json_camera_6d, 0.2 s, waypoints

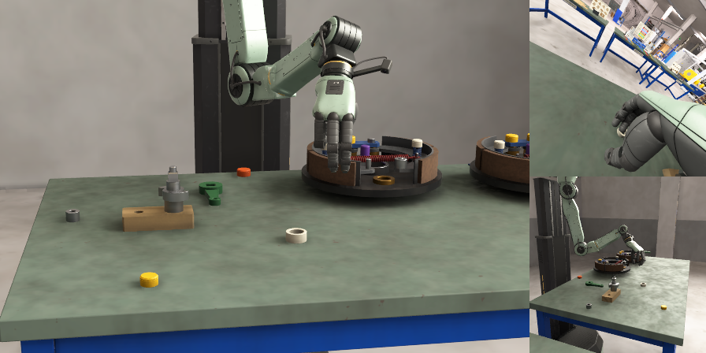R 151 -33 1649, 0 97 25, -19 25 -95, 42, tips 19 26 149, 31 87 150, 9 87 150, -13 49 80. Base. Camera 1349, 0 -97 -26
{"arm": {"position": [0.151, -0.033, 1.649], "rotation": [0.981, 0.048, -0.187, -0.193, 0.250, -0.949], "gripper": 0.042, "thumb": [0.019, 0.026, 0.149], "index": [0.031, 0.087, 0.150], "middle": [0.009, 0.087, 0.150], "ring": [-0.013, 0.049, 0.080]}, "base": [0.000, 0.000, 0.000]}

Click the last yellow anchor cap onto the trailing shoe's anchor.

{"arm": {"position": [0.142, -0.028, 1.641], "rotation": [0.981, 0.048, -0.187, -0.193, 0.251, -0.949], "gripper": 0.042, "thumb": [0.019, 0.026, 0.149], "index": [0.031, 0.087, 0.151], "middle": [0.008, 0.087, 0.150], "ring": [-0.013, 0.049, 0.079]}, "base": [0.000, 0.000, 0.000]}
